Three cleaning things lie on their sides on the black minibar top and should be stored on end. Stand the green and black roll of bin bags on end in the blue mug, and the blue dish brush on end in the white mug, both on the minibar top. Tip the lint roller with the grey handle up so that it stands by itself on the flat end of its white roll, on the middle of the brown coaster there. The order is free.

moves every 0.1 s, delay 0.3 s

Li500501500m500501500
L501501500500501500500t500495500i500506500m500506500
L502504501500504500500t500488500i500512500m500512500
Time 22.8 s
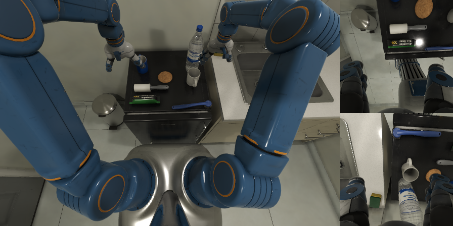C565 R557633386500600500400500498115t500428616i515570617m485570617e566548316 L452617363500600500600500503115t500572616i515429617m485429617e441526296

L504509503500507500500t500488500i500512500m500512500
R500499499 L506513505500511501500t500489499i500511499m500511499
L508517507499514501500t500490499i500511499m500511499
L509521509499517501500t500489500i500511500m500511500
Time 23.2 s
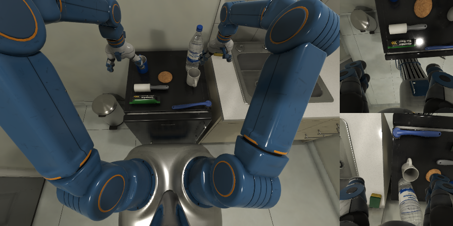C565 R557633387500600500400500498115t500428616i515570617m485570617e565548316 L453620364500600500600500497101t500563617i515439618m485439618e441527297

L510523509499519501500t500488500i500512500m500512500
R500500500 L511523509499519500500t500488500i500512500m500512500
L510522509500518500500t500488500i500512500m500512500
L510522509500518501500t500488500i500512500m500512500
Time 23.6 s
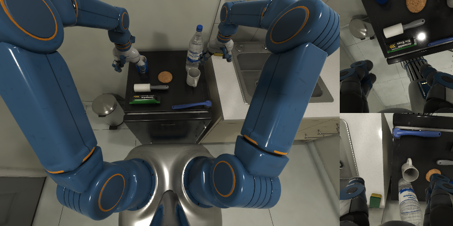C565 R557633386500600500400500498115t500428616i515570617m485570617e566547316 L457628367498600498596501472077t500551616i515451617m485451617e444533304

L511522509500519501500t500491500i500508500m500508500
L511523509499519501500t500493499i500506499m500506499
L510523509499519501500t500498500i500502500m500502500
L510522509500519501500t500497499i500502499m500502499
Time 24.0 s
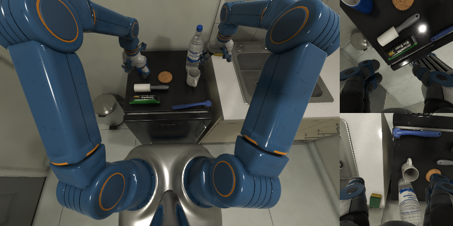C565 R557633386500600500400500498115t500428616i515570617m485570617e566548316 L462638371497600498584502446052t500538616i515463617m485463617e446540311

L510522509500518500500t500489497i500509498m500509498
L511522509499518500500t500498500i500502500m500502500
L511523509499519501500t500495499i500504500m500504500
L510523509500519501500t500491497i500508498m500508498
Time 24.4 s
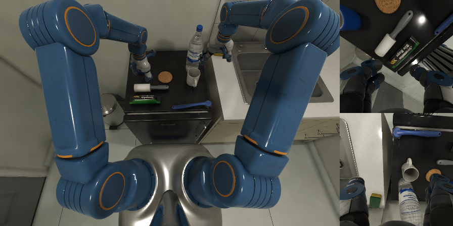C565 R557633386500600500400500498115t500428616i515570617m485570617e566548316 L466648376495600498566502425044t500534615i515467617m485467617e449548318

L510523509500518501500t500502501i500499501m500499501
L510522508500518501500
L511522509499519501500
L511522509499519500500
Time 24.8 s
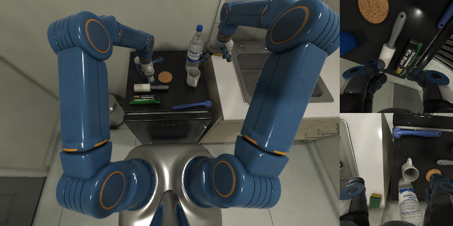C565 R557633386500600500400500498115t500428616i515570617m485570617e565548316 L471659380493600498542501409031t500527614i515473616m485473616e452557323

L510521508500517500500
L508518507500515501500
L506514505500512501500
L504509503500508500500
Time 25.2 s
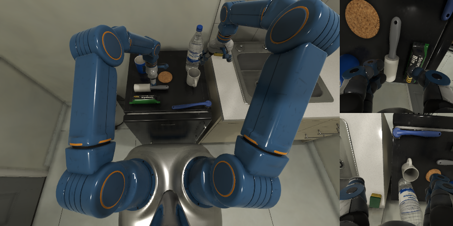C565 R557633386500600500400500498115t500428616i515570617m485570617e565548316 L475668384492600499516500401041t500532616i515469617m485469617e455567327

L502505502500504500500
hold
hold
hold
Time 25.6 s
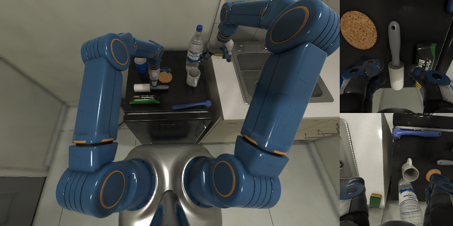C565 R557633386500600500400500498115t500428616i515570617m485570617e565548316 L477673385491600500502500400041t500533616i515469617m485469617e457573329

hold
L500503500
L500508500
L500515500
L500521500
L500525500
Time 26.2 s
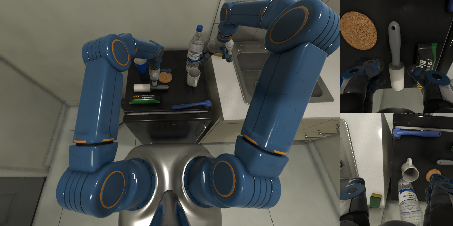C565 R557633386500600500400500498115t500428616i515570617m485570617e566548316 L477674386491600500502500400041t500533616i515469617m485469617e457574329

L500525500
L500522499
L500517500
L500511500
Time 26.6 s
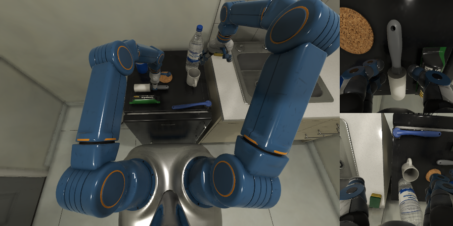C565 R557633386500600500400500498115t500428616i515570617m485570617e566548316 L477684386491600499503500400041t500533616i515469617m485469617e458582331

L499506499
hold
L500500500
hold
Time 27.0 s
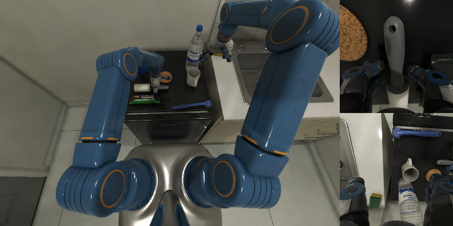C565 R557633386500600500400500498115t500428616i515570617m485570617e565548316 L477691386491600500503500400041t500533616i515469617m485469617e459587331

hold
hold
hold
L500499499
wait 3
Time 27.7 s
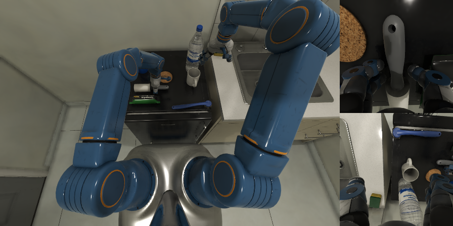C565 R557633386500600500400500498115t500428616i515570617m485570617e566548316 L477691386491600500503500400041t500533616i515469617m485469617e459587331

Lt500495500i500505500m500505500
hold
Lt500495500i500505500m500505500
Lt500495500i500506500m500506500
Lt500495500i500505500m500505500
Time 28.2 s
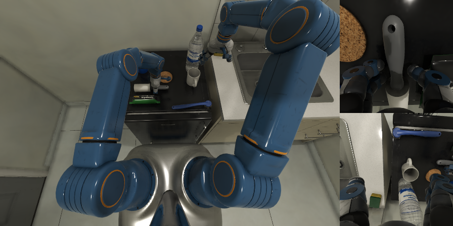C565 R557633386500600500400500498115t500428616i515570617m485570617e565548316 L477691386491600500503500400036t500530616i515471618m485471618e459587331

Lt500495500i500506500m500506500
Lt500495500i500506500m500506500
Lt500495500i500506500m500506500
Li500501500m500506500
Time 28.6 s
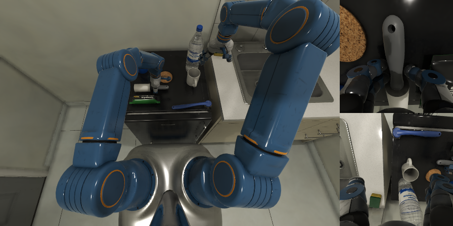C565 R557633386500600500400500498115t500428616i515570617m485570617e565548316 L477691386491600500503500400026t500525616i515476618m485476618e459587331

Lt500499499i500502499m500502499
Lt500491495i500509496m500508496
Lt500482489i500516491m500514491
Lt500477484i500520488m500519488
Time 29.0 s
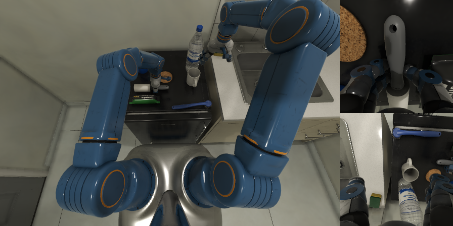C565 R557633386500600500400500498115t500428616i515570617m485570617e565548316 L477691386491600500503500400021t500523617i515478618m485480619e459587331

hold
Lt500479485
hold
Lt500479486
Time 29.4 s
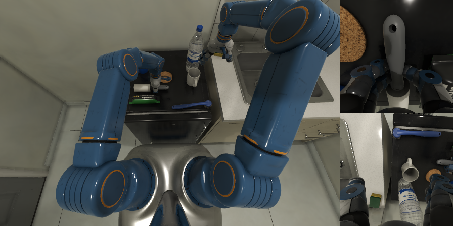C565 R557633386500600500400500498115t500428616i515570617m485570617e565548316 L477691386491600500503500400018t500521615i515480617m485481617e459587331

hold
L500496499
L500490499
L501483500501500499500e493487499
L501478501502498497500
L501475503503496494500
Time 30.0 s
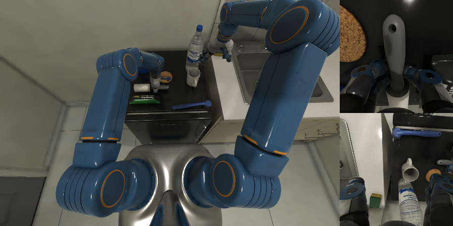C565 R557633386500600500400500498115t500428616i515570617m485570617e565548316 L477690386491600500503500400018t500521615i515480617m485481617e459585331

L503475504505495491500
L503478505507494489500
L503483506508493488500
L504485507508492487500
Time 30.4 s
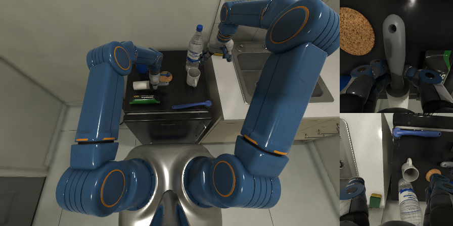C565 R557633386500600500400500498115t500428616i515570617m485570617e566548316 L478679387500600505508505400018t500521615i515480617m485481617e453576330

L504486507508492486500
L504485507509492486500
L504485507509492486500
L504485507509492486500
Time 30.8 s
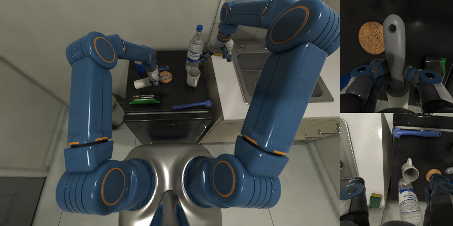C565 R557633386500600500400500498115t500428616i515570617m485570617e566548316 L480673390516597516519513403018t500521615i515480617m485481617e444570327

L504486506508492486500
L504487507508492486500
L505489507509492486500
L504491508509492486500
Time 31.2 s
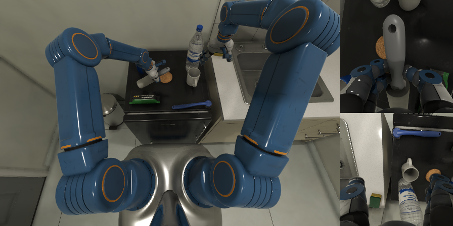C565 R557633386500600500400500498115t500428616i515570617m485570617e565548316 L481667393533589531534520408018t500521615i515480617m485481617e435567325

L505493508509492486500
L505495508509492486500
L506497508509492486500
L505498508509492486500
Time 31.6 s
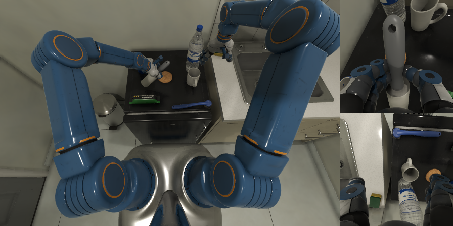C565 R557633386500600500400500498115t500428616i515570617m485570617e565548316 L483663396546576547550522416018t500521615i515480617m485481617e426570323

L505498508508492486500
L505497508508492486500
L506497508509492486500
L506497508509492486500e490534497
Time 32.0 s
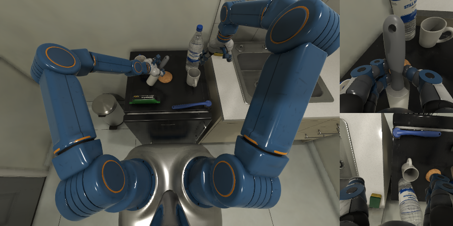C565 R557633386500600500400500498115t500428616i515570617m485570617e566548316 L486662401554556563566519427018t500521615i515480617m485481617e418581322

L506498509509492486500e493535496
L506498509509492486500
L505498508509492486500
L505497507509492487500
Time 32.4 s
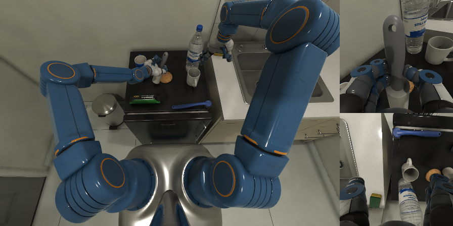C565 R557633386500600500400500498115t500428616i515570617m485570617e566548316 L488661404555538574576514437017t500521615i515480617m485481617e413596320

L504498507508493489500
L504498505506495491500
L502499503504496494500
L501499501502498496500
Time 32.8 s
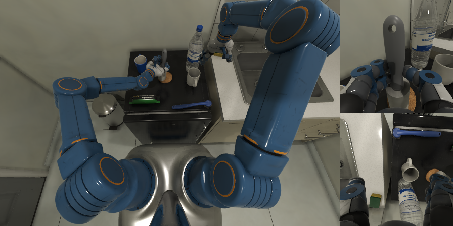C565 R557633386500600500400500498115t500428616i515570617m485570617e566548316 L490660408551517584585505448017t500521615i515480617m485481617e414612318

L501499500501499498500
hold
hold
hold
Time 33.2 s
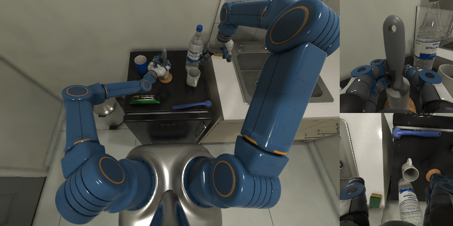C565 R557633386500600500400500498115t500428616i515570617m485570617e565548316 L491660409548509587588500452017t500521615i515480617m485481617e415617317

hold
L500500500
L500502500
L500504500
L499504500
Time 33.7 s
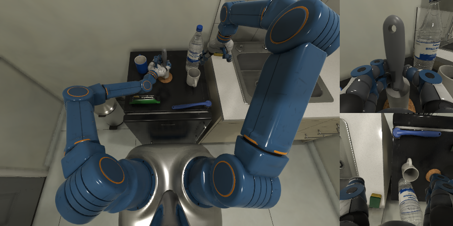C565 R557633386500600500400500498115t500428616i515570617m485570617e566548316 L491660409548509587588500452017t500521615i515480617m485481617e415617318

L499504500
L500504499
L500504499
L500504499
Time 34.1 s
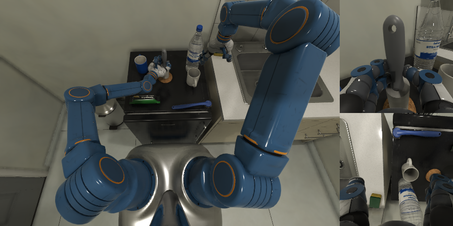C565 R557633386500600500400500498115t500428616i515570617m485570617e566548316 L491662410548509587588500452017t500521615i515480617m485481617e415618317

L500504499
L500504500
L500503500
L500499500
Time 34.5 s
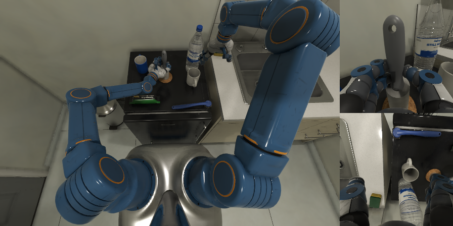C565 R557633386500600500400500498115t500428616i515570617m485570617e565548316 L491664409548509587588500452017t500521615i515480617m485481617e416620317

hold
hold
L500500499
hold
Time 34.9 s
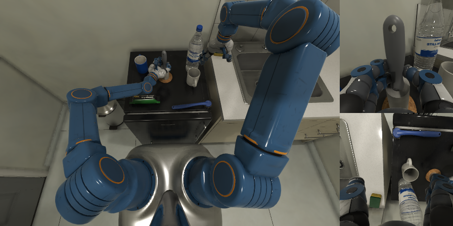C565 R557633386500600500400500498115t500428616i515570617m485570617e565548316 L491664410548509587588500452017t500521615i515480617m485481617e416620317

hold
Lt500480487i501519489m499517490
Rt500505500i500494500m500494500 Lt500490495i501510496m499509496
Rt500511500i500488500m500488500 L500500499500499500500t500501500i500501500m500501500
R499501498500502500500t500511500 Li500499500m500499500
R498504496501505499500t500510499i500490499m500490499 Lt500501500i500498500m500498500
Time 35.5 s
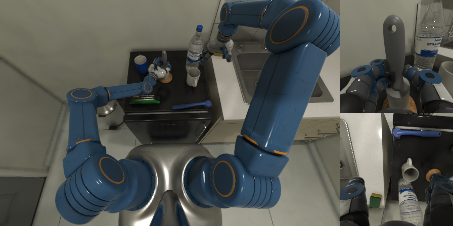C565 R557633386500600500400500498115t500428616i515570617m485570617e565548316 L491664410548509587588500452018t500521615i515480617m485481617e416620317

R495508493502508499500t500510499i500490499m500490499 Lt500501499i500498499m500498499
R493511490502512499500t500511500i500489500m500489500 L500499499t500503499i500497499m500497499
R492513488502515498500t500511500i500488500m500488500 L497498495t500510499i500490499m500489499
R491515486502517498500t500512500i500488500m500488500 L494496490500501500500t500516500i500485500m500483500
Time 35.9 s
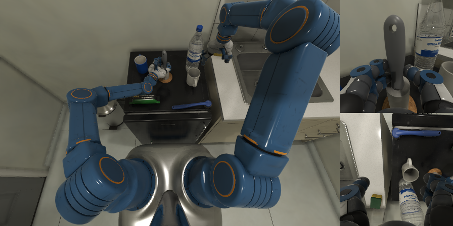C565 R556634385501600501400501503094t500441616i515557618m485557618e565546315 L491664409547509588588500453022t500523616i515478618m485479618e416620317

R490516485502518498500t500511500i500488500m500488500 L490494482t500512501i500488501m500486501
R490516485503518497500t500512500i500488500m500488500 L487491475
R490516485503518497500t500512500i500488500m500488500 L485485471i500496500
R490516486503518498500t500512500i500488500m500488500 L484480470
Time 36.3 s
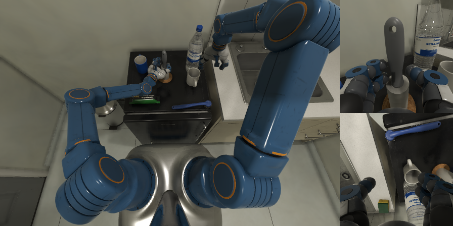C565 R553641380504600503403503526069t500453616i515545617m485545617e561544314 L489663406548509588588500452041t500533615i515469617m485470617e412618315

R490516486502518498500t500506500i500496500m500496500 L486478473
R490516485502518498500t500507498i500494499m500494499 L489478479
R490516485503518498500t500503500i500497500m500497500 L493483486
R491516486503518498500t500504499i500497499m500497499 L495488492
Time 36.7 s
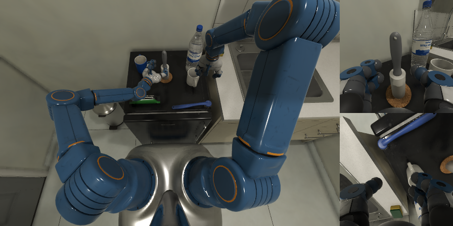C565 R548648374509599506414505551044t500466616i515532618m485532618e554542315 L483657394548509588588500452051t500538616i515464617m485464618e401611309

R491516486502518497500t500511496i500491497m500491497 L498493496
R490516486502519497500t500501500i500499500m500499500
R490517486503518498500t500507498i500494499m500494499
R490517486503518498500t500497502i500501501m500501501
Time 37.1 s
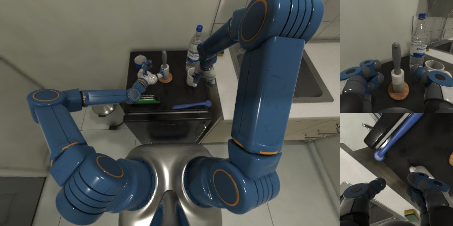C565 R544655368514599506432505573036t500470616i515529617m485529617e544542316 L480650389548509588588500452052t500538616i515463617m485463618e397605307

R490516486502518498500t500502500i500498500m500498500
R490516485502518498500t500497502i500502501m500502501
R490516485503518497500
R491516486503518497500
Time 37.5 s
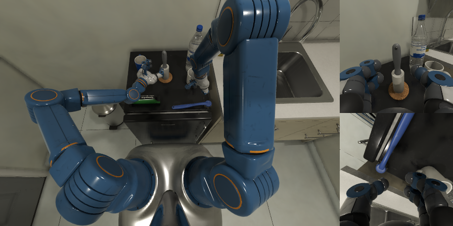C565 R540663362519598505455504589028t500475615i515525616m485525616e532545317 L480650389548509587588500452052t500538616i515463617m485463618e397606307

R492514488502516498500
R493512489502513499500t500499500
R495509492502510499500
R496505495501506499500
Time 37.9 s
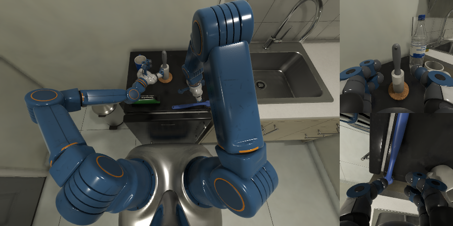C565 R536670356524597503481502598031t500473616i515526617m485526617e521549318 L480650389548509587588500452052t500538616i515463617m485463618e397606307

R498502497
R500501499500501500500
hold
hold
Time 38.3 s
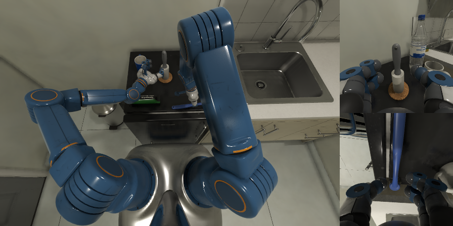C565 R533673353526597502493500600032t500472616i515527617m485527617e517552318 L480650389548509587588500452052t500538616i515463617m485463618e397606307

hold
R500503499
R500508499
R500515500
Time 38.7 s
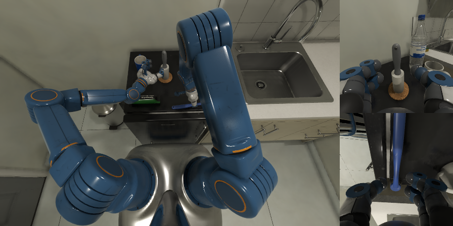C565 R533674353526597502494500600032t500472616i515527617m485527617e517552318 L480650389548509587588500452052t500538616i515463617m485463618e397606307

R500520500
R500524500
R500525499
R500522499
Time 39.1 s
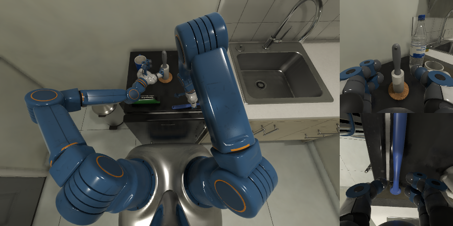C565 R533680353526597502494500600032t500472616i515527617m485527617e516557320 L480650389548509587588500452052t500538616i515463617m485463618e397606307

R500517499
R500511499
R500505500
R500502500
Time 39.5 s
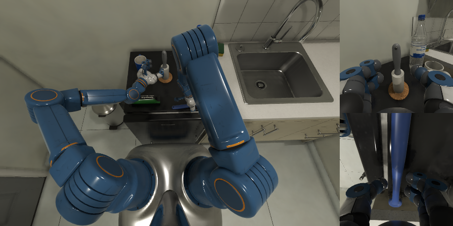C565 R534689353526597501494500600032t500472616i515527617m485527617e514565323 L480650389548509587588500452052t500538616i515463617m485463618e397606307

hold
hold
hold
hold
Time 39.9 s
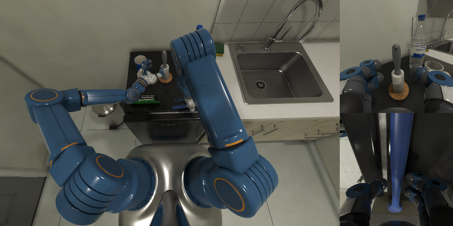C565 R533691353526597502494500600032t500472616i515527617m485527617e514567324 L480650389548509587588500452052t500538616i515463617m485463618e397606307

Rt500503500i500498500m500498500
Rt500505500i500495500m500495500
Rt500505500
Rt500505500i500495500m500495500
Rt500505500i500495500m500495500
Rt500505500i500495500m500495500
Rt500505500i500495500m500495500
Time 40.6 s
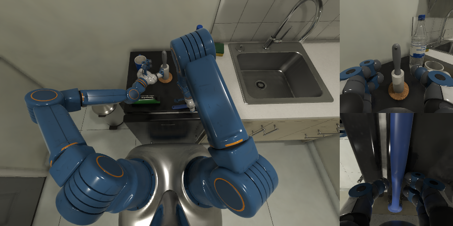C565 R533691353526597502494500600023t500477616i515523617m485523617e514567324 L480650389548509587588500452052t500538616i515463617m485463618e397606307

Rt500506500i500498500m500495500
Rt500500499i500500499
Rt500505497i500495498m500496498
Rt500510494i500490495m500492495
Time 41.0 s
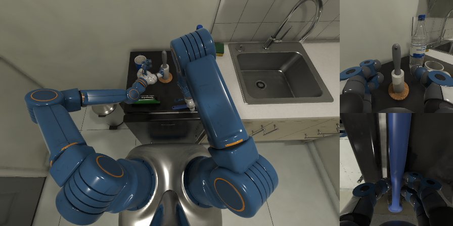C565 R533691353526597502494500600016t500481617i515520618m485519618e514566324 L480650389548509587588500452052t500538616i515463617m485463618e397606307

Rt500514491i500487493m500489493
Ri500488494m500490494
Rt500513492
R500498500
